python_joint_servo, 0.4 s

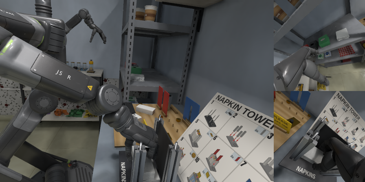R joints 79 119 -111 119 42 -25 51, 249 -555 76, 7 -2 -100, 94 -35 7, 39, tips 15 10 125, 15 83 125, 6 44 71, -10 41 62, -21 40 56. L joints -7 89 50 116 92 -95 25, 338 425 400, 0 0 -100, -100 0 0, 96, tips 15 12 123, 21 -106 124, 4 -106 125, -13 -107 122, -28 -104 102. Torso joints 336. Base. Camera 39 -859 399, 46 83 -30, 88 -46 9
right.servo_j([1.378, 2.072, -1.942, 2.079, 0.741, -0.440, 0.893])
right.gripper.move(0.039)
right.move_thumb(0.015, 0.010, 0.125)
right.move_index(0.015, 0.083, 0.125)
right.move_middle(0.006, 0.044, 0.071)
right.move_ring(-0.010, 0.041, 0.062)
right.move_little(-0.021, 0.040, 0.056)
left.servo_j([-0.120, 1.551, 0.873, 2.026, 1.598, -1.662, 0.442])
left.gripper.move(0.096)
left.move_thumb(0.015, 0.012, 0.123)
left.move_index(0.021, -0.106, 0.124)
left.move_middle(0.004, -0.106, 0.125)
left.move_ring(-0.013, -0.107, 0.122)
left.move_little(-0.028, -0.104, 0.102)
torso.move(0.336)
base.move(0.000, 0.000, 0.000)

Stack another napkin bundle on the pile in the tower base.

right.servo_j([1.572, 2.172, -2.102, 2.115, 0.505, -0.396, 0.976])
right.gripper.move(0.038)
right.move_index(0.015, 0.081, 0.125)
right.move_middle(0.006, 0.044, 0.074)
right.move_ring(-0.010, 0.041, 0.065)
right.move_little(-0.021, 0.039, 0.059)
left.servo_j([-0.120, 1.552, 0.872, 2.026, 1.598, -1.661, 0.442])
